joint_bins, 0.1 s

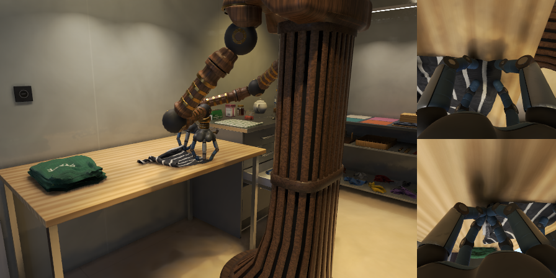R joints 28 60 -94 68 79 -62 -97, 753 -36 836, 0 34 -94, -71 66 24, 1, tips 0 -11 175, 11 0 174, 2 9 174, -10 -2 174. L joints 33 41 -95 99 41 -94 112, 539 -6 819, 0 0 -100, -70 -71 0, 57, tips 0 38 179, 38 0 179, 0 -38 179, -38 0 179. Torso joints 470. Base. Camera -664 1182 1319, 68 -69 -22, -71 -70 0

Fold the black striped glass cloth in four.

128 128 128 128 128 128 128 0 128 128 128 128 128 128 128 128 128 128 128 128 128 128 128 128 128 128 128 74 128 128 128 128 128 128 128 128 128 128 128 128 128 128 128 128
